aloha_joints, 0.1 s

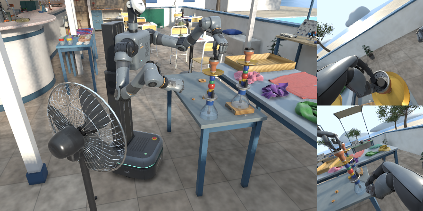R joints 5 29 39 115 85 -97 25, 477 -372 1010, -1 82 -57, 100 1 -1, 0, tips 16 40 123, 24 51 125, 6 44 68, -13 41 61. L joints 78 12 -28 70 55 -87 11, 659 -102 1131, -5 -8 -100, -69 72 -2, 10, tips 17 -28 124, 25 -64 126, 6 -45 64, -13 -42 58. Torso joints 621. Base. Camera 731 -1534 1492, -28 85 -45, 95 30 -1
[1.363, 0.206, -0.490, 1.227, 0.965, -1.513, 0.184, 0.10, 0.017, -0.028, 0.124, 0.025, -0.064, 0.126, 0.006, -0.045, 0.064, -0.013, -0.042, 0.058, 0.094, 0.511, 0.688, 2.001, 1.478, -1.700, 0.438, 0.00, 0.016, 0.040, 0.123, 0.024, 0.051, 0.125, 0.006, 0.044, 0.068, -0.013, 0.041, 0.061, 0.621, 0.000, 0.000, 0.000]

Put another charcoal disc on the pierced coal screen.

[1.362, 0.207, -0.491, 1.231, 0.961, -1.514, 0.192, 0.12, 0.017, -0.027, 0.124, 0.025, -0.065, 0.125, 0.006, -0.045, 0.064, -0.013, -0.042, 0.058, 0.094, 0.511, 0.688, 2.000, 1.478, -1.700, 0.438, 0.00, 0.016, 0.043, 0.122, 0.024, 0.048, 0.124, 0.006, 0.044, 0.068, -0.013, 0.041, 0.061, 0.621, 0.000, 0.000, 0.000]
